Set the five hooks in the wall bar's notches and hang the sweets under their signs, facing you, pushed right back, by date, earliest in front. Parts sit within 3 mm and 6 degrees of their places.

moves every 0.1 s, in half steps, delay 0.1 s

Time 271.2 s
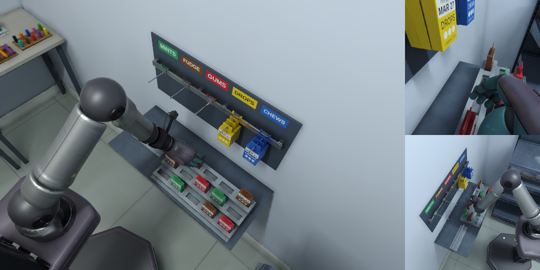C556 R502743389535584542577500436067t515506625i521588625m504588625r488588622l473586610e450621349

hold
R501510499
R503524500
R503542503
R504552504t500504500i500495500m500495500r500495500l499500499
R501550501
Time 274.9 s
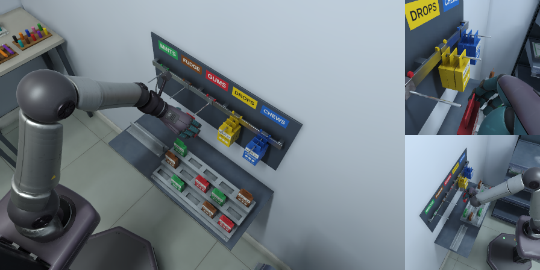C556 R498705398535584542577500436053t515512624i521580625m504580625r487574622l472577609e431603335

R500498497
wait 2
R508500506501500499500
R518500516503500500500
R529502530503500500500
R540504542503500500500
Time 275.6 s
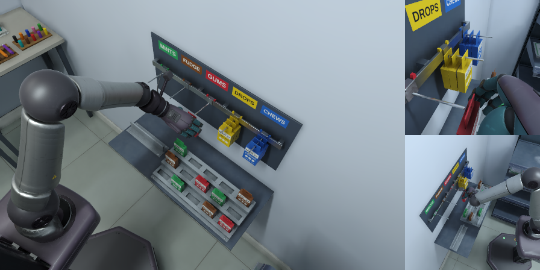C556 R500705400535584542577500436053t515512625i521580625m504580625r487574622l472577609e432603335

R551506556
R559506568
R558506566501500499500t501510499
R548506556
R534506539
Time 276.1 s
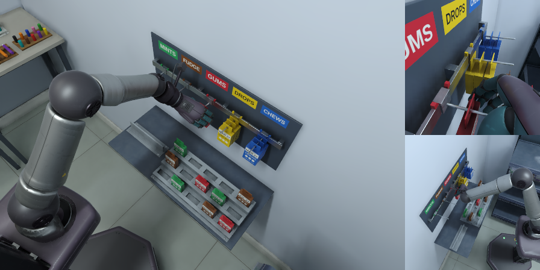C556 R511707413535583543577501436053t515512625i521580625m504580625r487574622l472577609e440610343

R523504527
hold
R506502506
hold
hold
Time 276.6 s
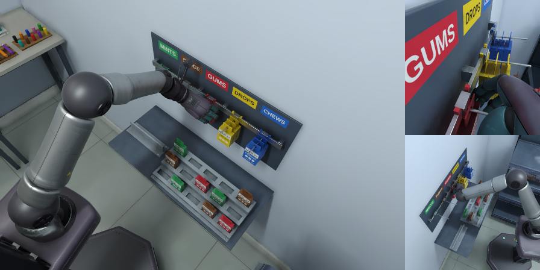C556 R515708418535583543577501436053t515512625i521580625m504580625r487574622l472577609e443614346

hold
R499498499t500505500i500497500m500498500
Rt500501500i500499500m500499500
Rt500498500i500502500m500502500r500502500l500502500
Rt500496500i500504500m500504500r500505500l500505500
Rt500494500i500508500m500508500r500513500l500512500
Rm500506500r500513500l500512500
Rt500497500i500504500
Rt500500499
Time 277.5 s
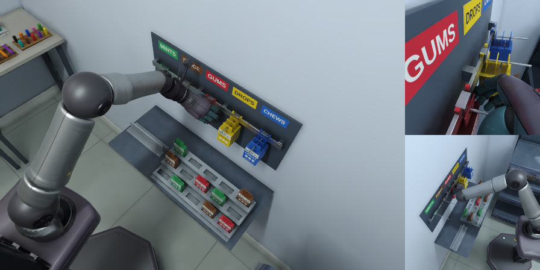C556 R515708418535583543577501436066t515506625i521587625m504587625r487585622l472588609e443615347

Rt500501500l501500500
hold
R496492493
R490484487
R478474474497500500500
R466468458
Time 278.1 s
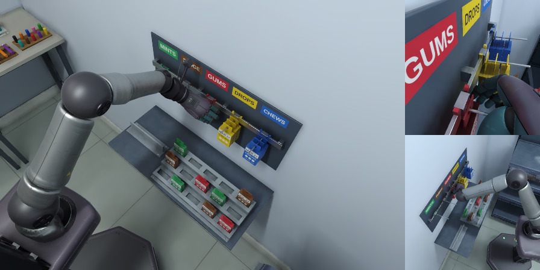C556 R514707417535583543577501436067t515506625i521588625m504588625r487589622l473590609e443614346

R448472439496500501500
R433482421
R424494403
R425504389
R445512381
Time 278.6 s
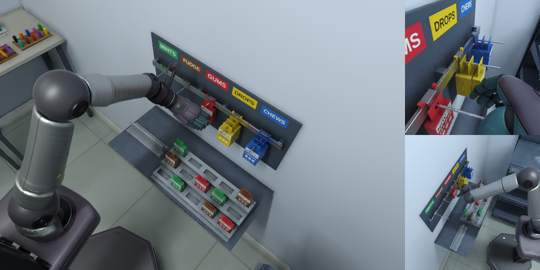C556 R504703404535584542577500436067t515506625i521588625m504588625r487589622l473590609e434605337

R479522376
R516532377
R544538378
R559540383
R563542384e532506475
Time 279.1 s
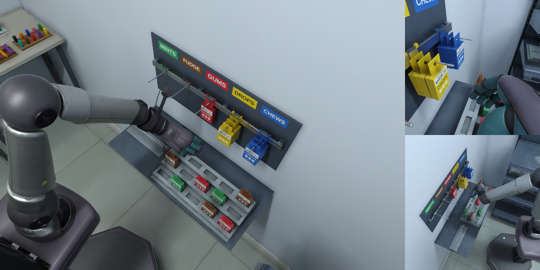C556 R500707380535584542577500436067t515506625i521588625m504588625r487589622l473590609e427599327

R565542385
R566542384
R568542386
R566542384
R565542385
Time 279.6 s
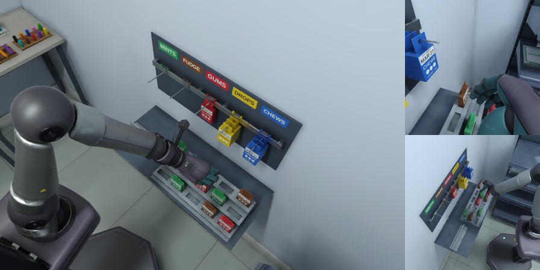C556 R515716356535584542577500436067t515506625i521588625m504588625r487589622l473590609e435601322

R565542385
R563550390
R560564398e581550425
R550584416
R538604439
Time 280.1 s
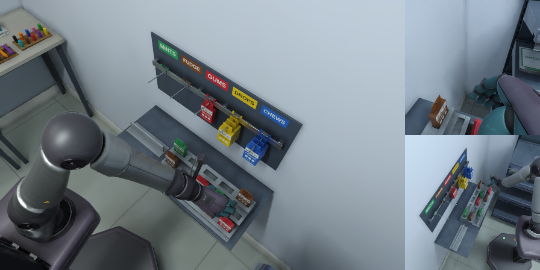C556 R529727333534584542577500436067t515506625i521588625m504588625r487589622l473590609e449608312

R523620464
R512624483
R503610497
R499584501
R499554501
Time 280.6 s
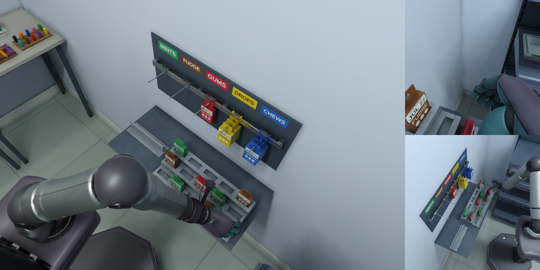C556 R534750325534584542577500436067t515506625i521588625m504588625r487589622l473590609e468626302

hold
R497510500
hold
hold
hold
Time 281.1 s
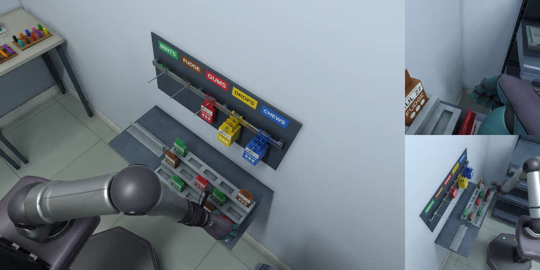C556 R534757326535584542577500436067t515506625i521588625m504588625r487589622l473590609e472633302

hold
hold
R496496501
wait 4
R499510501
R500524503
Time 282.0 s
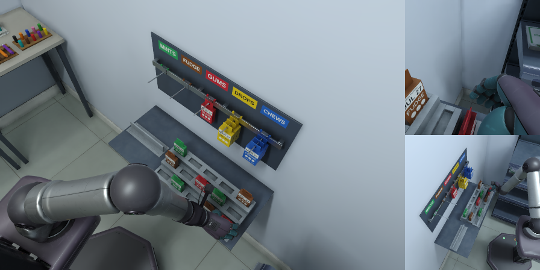C556 R534757326535584542577500436067t515506625i521588625m504588625r487589622l473590609e472632302

R501542504
R501552504t500504500i500495500m500495500r500495500l500496500
R500550503t500508500
R499540501t500503500i500495500m500495500l500496500
R497524500t500503500i500495500m500495500r500495500l500496500
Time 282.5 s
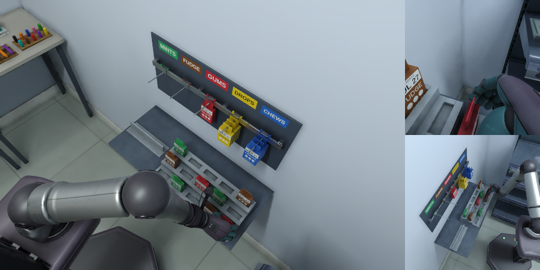C556 R535766327535584542577500436058t515511625i521584625m504584625r487584622l473586609e476640302

R497512500t500503500
hold
Rt500502500i500499500m500499500r500496500l500496500
Rt500508499i499496499m500498499r500496500
Rt500513498i499493499m500497499
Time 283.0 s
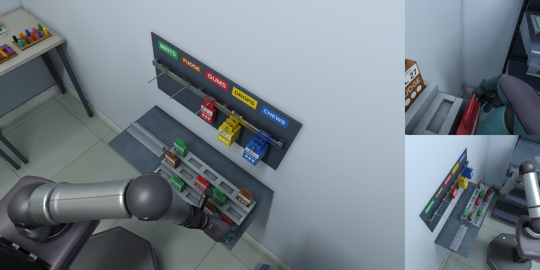C556 R535768327535584542577500436055t515511625i521582625m504581625r487579622l473581609e478643302

Rt500513498
Rt500514499i500491500m500494500r500497500l500497500
R499492499t500514499i500490500
R499478499
R499458499i500491499m500494499e480464494
R497434500t501512499i500493499m500495499
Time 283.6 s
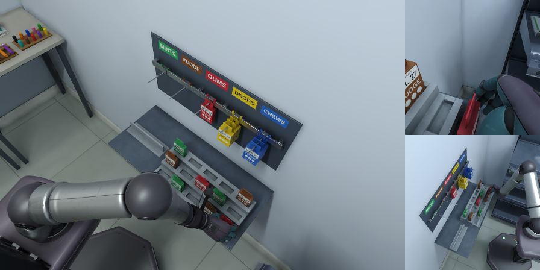C556 R535767327535584542577500436052t515513625i521580626m504581626r487574622l473576609e478642302

R497410500t501510499i500494499m500496499
R497386500t501508499i500495499
R497372500t501507499
R497366500i500496500
R493366507t501510499i500495500
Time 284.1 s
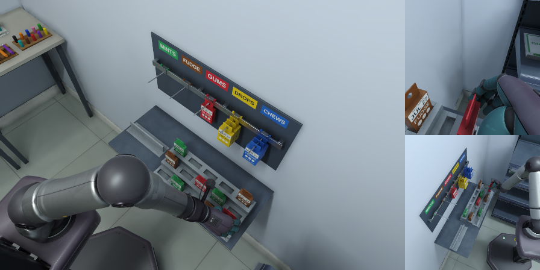C556 R535746327535584542577500436053t515512624i521580625m504580625r487574622l473576609e467626303

R485370522t500512499i500494500
R469386546
R453410572
R440434593e424454562
R435454606t501511499
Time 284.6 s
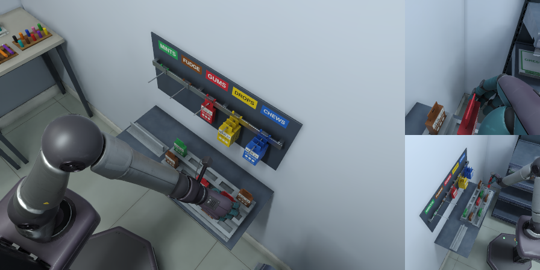C556 R530723335535584542577500436053t515512624i521580625m504581625r487574622l473576609e447607313

R431464610
R430470612
R430470612t501510499
R430472612
R428472613
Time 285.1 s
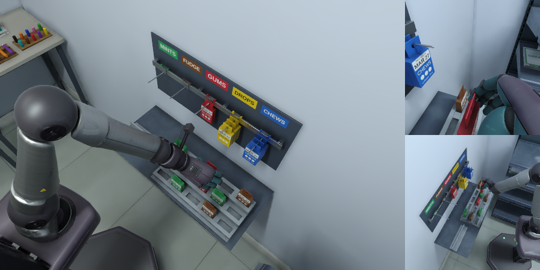C556 R516715358535584542577500436053t515512624i521580625m504581625r487574622l473576609e435601324

R430472612
R428470613
R428470610
R437472610
R454472608
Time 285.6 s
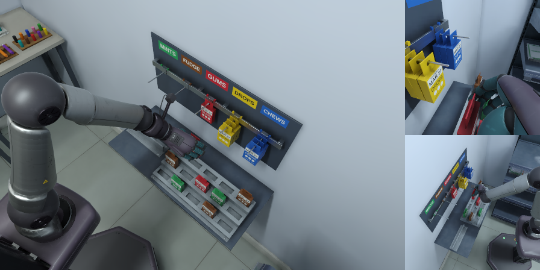C556 R501709382535584541577500436053t515512624i521580625m504580625r487574622l473576609e428600330

R474476594
R497480569
R509486541
R509492519
hold
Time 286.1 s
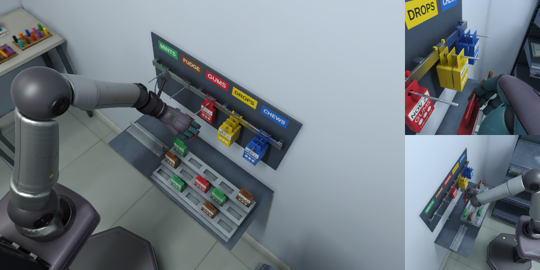C556 R497705398535584541577500436053t515512624i521580625m504580625r487574622l473576609e429602336

hold
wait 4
R502500496
hold
hold
hold
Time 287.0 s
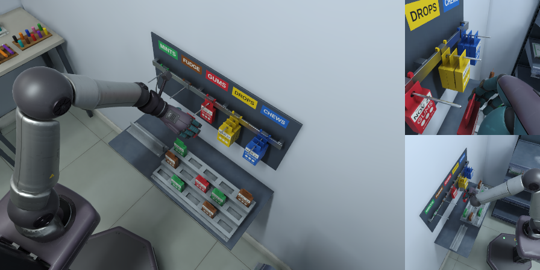C556 R498705398535584542577500436053t515512624i521580625m504580625r487574622l473576609e429602336

hold
R506500506
R514500514
R523502525
R532502533
R540504545e538528525
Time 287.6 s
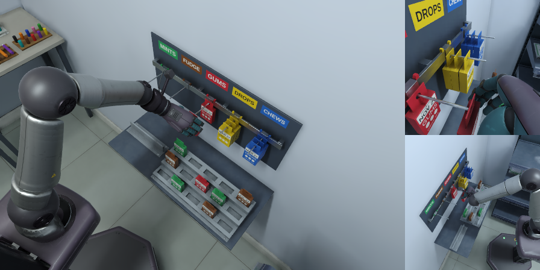C556 R501706401535584541577500436053t515512624i521580625m504580625r487574622l473576609e431603337

R547504555
R544506552
R537504542
R526504530
R519504520
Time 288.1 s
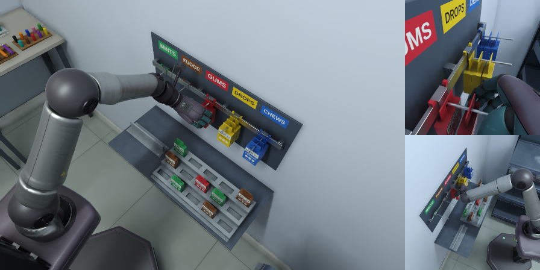C556 R509707411535584541577500436053t515512624i521580625m504580625r487574622l473576609e438610343

hold
R504502504
R500500500
hold
hold
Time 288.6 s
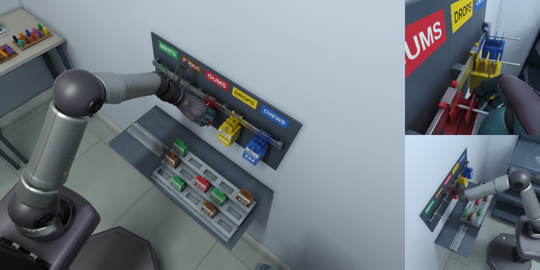C556 R511708414535584542577500436053t515512624i521580625m504580625r487574622l473576609e440612345

Rt500505500i500497500m500498500
Rt500501500i500499500m500499500
Rt500498500i500502500m500502500r500502500l500502500
Rt500496500i500504500m500504500r500505500l500505500
Rt500494500i500507500m500508500r500512500l500511500
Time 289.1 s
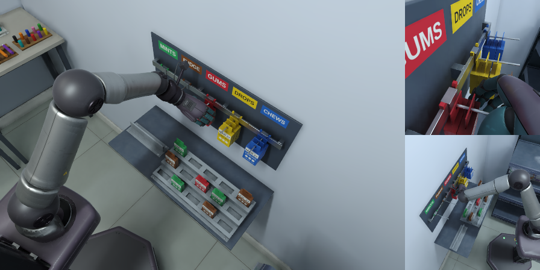C556 R511708414535584542577500436056t515510624i521582626m504582625r487575622l473577609e440612345

Ri500506500m500506500r500513500l500511500
Rt500497500m500503500r500509500
hold
Rl500501500
Rt500501500
R496494493
R489482486
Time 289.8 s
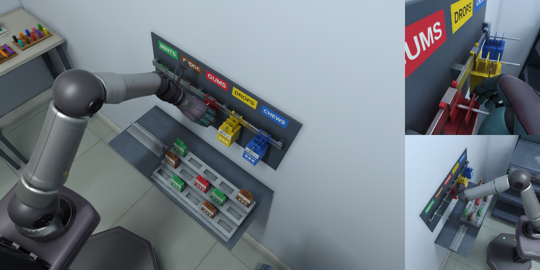C556 R511708414535584542577500436068t515505624i522588626m504588626r487588622l472589609e440612345

R477474473
R461468454
R445474434
R428486411
R430506392
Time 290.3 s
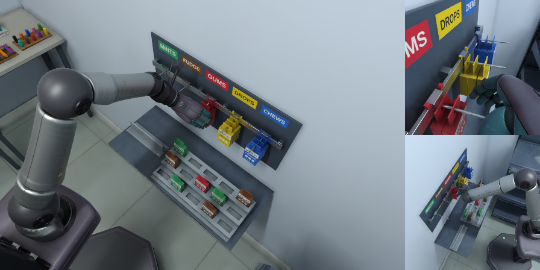C556 R506703407535584542577500436067t515506624i522588626m504588626r487588622l472589609e435606340

R450530381
R482552379
R515572386
R539584393
R552592398
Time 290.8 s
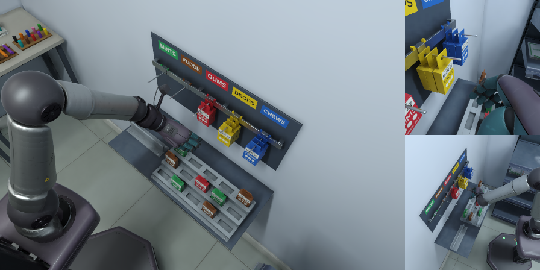C556 R498710384535584542577500436067t515506624i522588626m504588626r487588622l472589609e428600331

R552600406
R546610418
R535620439e607572522
R524628461
R515620481
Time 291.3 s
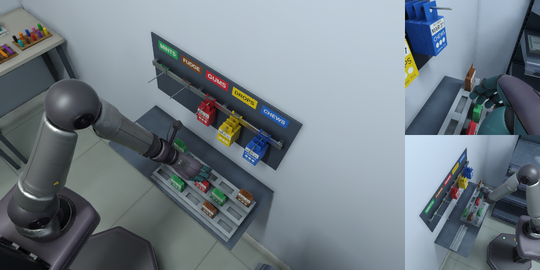C556 R508731366535584541577500436067t515506624i522588626m504588626r487588622l472589609e444609335

R506596492
R501562499
R499532499
hold
hold
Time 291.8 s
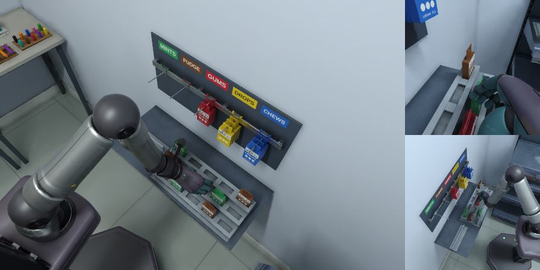C556 R510750364535584542577500436067t515506624i522588626m504588626r487588622l472589609e458623340

hold
hold
hold
R497498500
R499496501
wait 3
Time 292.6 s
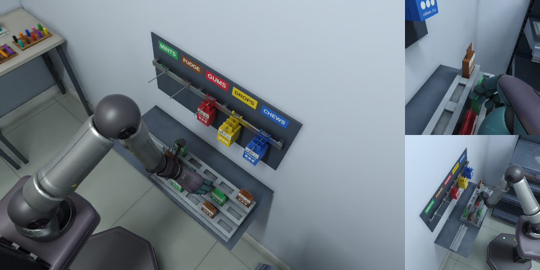C556 R510750364535584542577500436067t515506624i522588626m504588626r487588622l472589609e459624340

R500510500
R500524500
R501542501
R501552501t500506500i499496500m500495500r500495500l500497500
R500550500l500497500
R500542500i500496500m500495500l500497500
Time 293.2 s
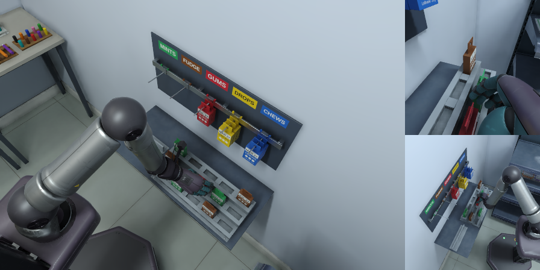C556 R511756365535584542577500436065t515507624i521588626m504587626r487588622l473588609e462629342

R499526499t500505500i500496500m500495500r500495500l499501499
Ri500496500l499503498
Rt500501500i500500499m500499500r500495500l499501498
Rt500506500i500498500m500499500l499497498
Rt500511499i500496500m500497499
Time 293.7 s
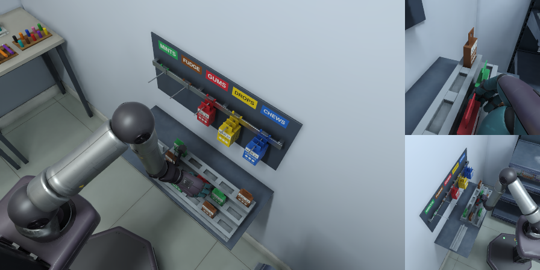C556 R511761365535584542577500436055t515512624i521582625m504582626r487580622l473583611e465634343

Rt500515499i500493500m500496499
hold
Rt500514498i500492499m500493499r500498500l500499500
R499492499i500491499l500498500
R499480499
R499460499
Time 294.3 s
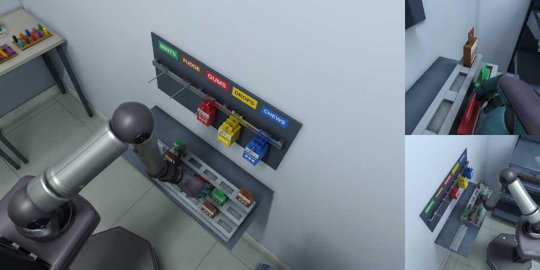C556 R511761365535584542577500436052t515514624i521581625m504582625r487577622l472578609e465634343

R499438499t501513498i500493499m500494499
R499416499t501512499i500493500
R499394499t501511499i500494500m500495499e436412465
R497378500
R497370503
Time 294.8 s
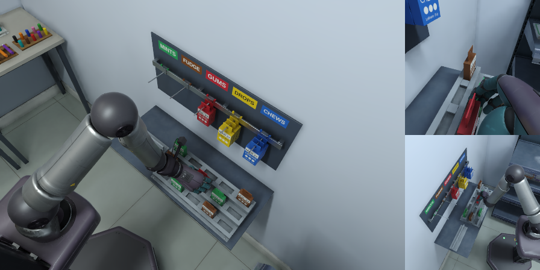C556 R511746365535584542577500436053t515514624i521581625m504582625r487576622l472577609e457622340

R490372515t500511499
R478380535
R463394557
R452412577
R444426589
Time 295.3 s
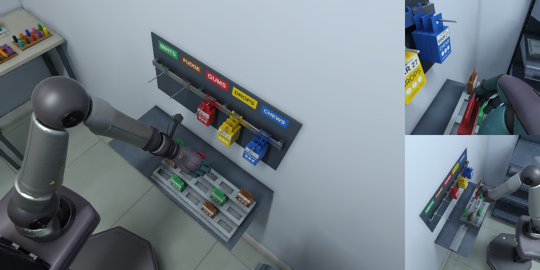C556 R507721371535584542577500436053t515514624i521581625m504582625r487576622l472577609e437605333

R441436595
R448440596
R462444597
R481456584
R500470564
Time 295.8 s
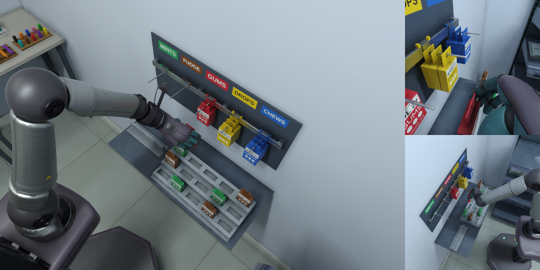C556 R497708391535584541577500436053t515513624i521581625m504582625r487576622l472577609e428601334

R512484538
hold
hold
hold
R499498499
hold
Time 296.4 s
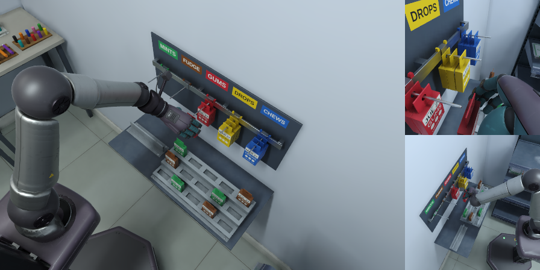C556 R498705398535584542577500436053t515513624i521581625m504582625r487576622l472577609e429602336

R500498500
R507500507501500499500
R515502516
R525504526
R532502536
R536504540
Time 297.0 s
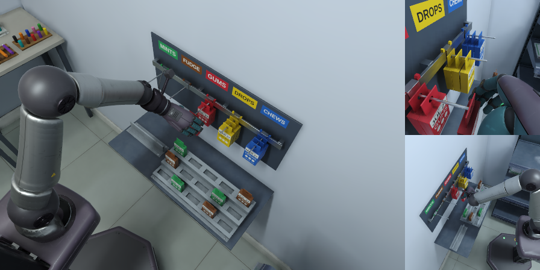C556 R501705402535584542577500436053t515513624i521581625m504582625r487576622l472577609e430603338

R533504540500500500500
R529506533
R521506525
R512504513
hold
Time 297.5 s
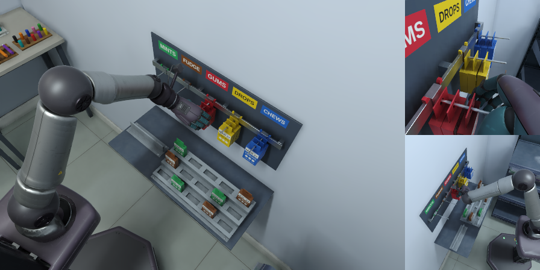C556 R507707409535584542577500436053t515513624i521581625m504582625r487576622l472577609e435608343

hold
hold
Rt501510500i499495500m500496500
Rt500504500i500498500m500498500
Rt500499500i500501500m500501500r500501500l500501500
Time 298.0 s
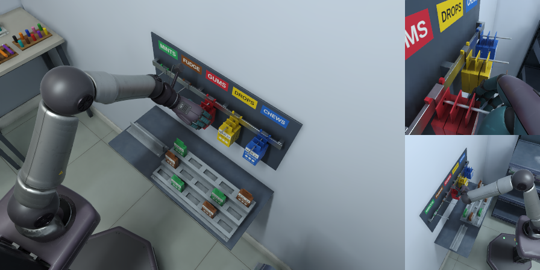C556 R507707410535584542577500436053t515513625i521582626m504582626r487576622l472577609e436609344

Rt500497500i500503500m500503500r500503500l500503500
Rt500496500i500505500m500505500r500505500l500505500
Rt500493500i500507500m500506500r500512500l500512500
Ri500503500m500503500r500510500l500509500
Rt500497500
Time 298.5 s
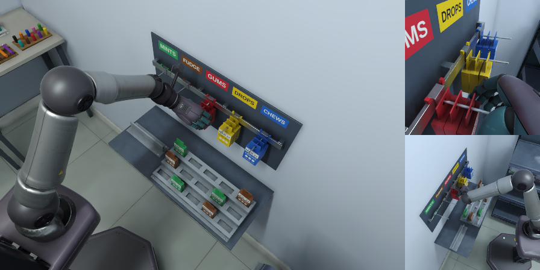C556 R507707410535584542577500436065t515507625i521588626m504588626r487585622l472587609e436609344

Rl501501500
hold
R499498499
R493490493
R486478483
R473470465
R457470447
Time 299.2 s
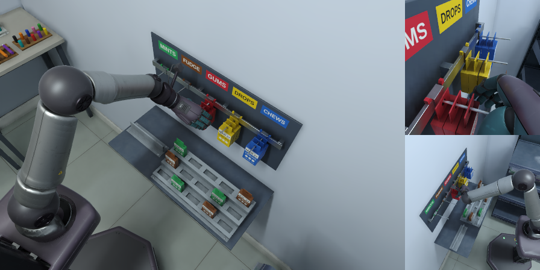C556 R507706409535584542577500436067t515506625i521588626m504588626r487589622l473590609e435608343

R438484429
R421506418
R411540424
R411572441e489498503
R417598466
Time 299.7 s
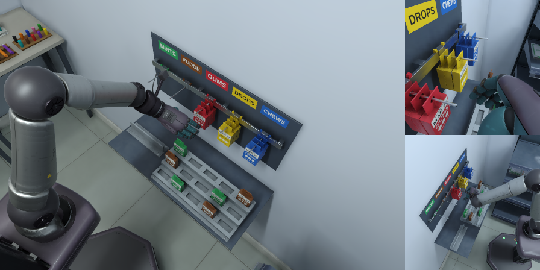C556 R494704396535584542577500436067t515506625i521588626m504588626r487589622l473590609e426600334

R425614483
R438626493
R451632497
R468634498
R480630500
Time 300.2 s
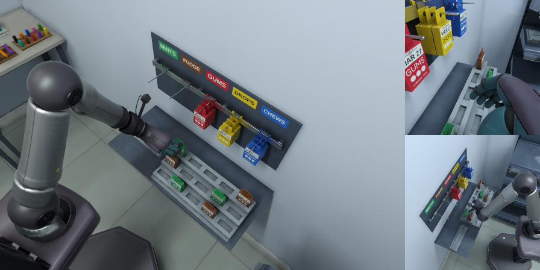C556 R479728392535584542577499436067t515506625i521588626m504588626r487589622l473590609e431608347

R492608500
R497580500
R500546500
R500522497
hold
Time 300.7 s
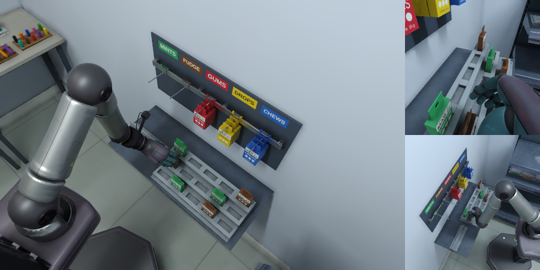C556 R477749392535584542577500436067t515506625i521588626m504588626r487589622l473590609e439623363

hold
hold
hold
R500510500
R501524501
R503542503
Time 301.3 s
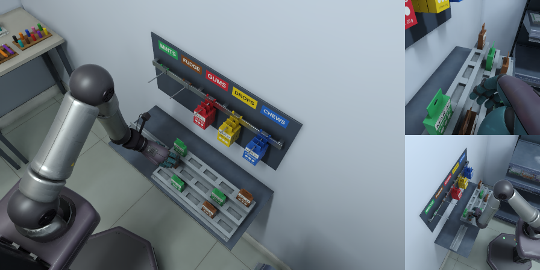C556 R477751392535584542577500436067t515506625i521588626m504588626r487589622l473590609e439625363

R504552502t500504500i500496500m500495500r500496500l500496500
R503550500
R501542499t500504500i500496500m500495500r500496500l500496500
R500526500t500504500i500496500m500495500r500495500l500496500
Rt500504500i500496500
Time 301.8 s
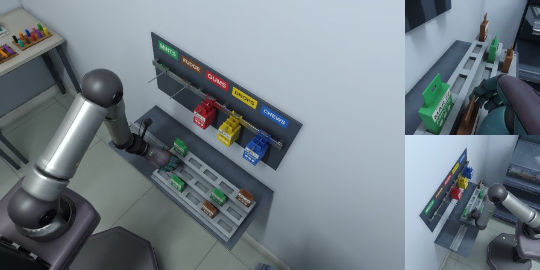C556 R478760393535584542577500436059t515509625i521584626m504583626r487585622l473585609e442633369

Rt500504500i500496500r500496500
Rt500502500i500499500m500499500r500494500l500496500
Rt500507499i500497499m500497499
Rt500513499i500494500m500496499
Rt500514499i500493500m500495499
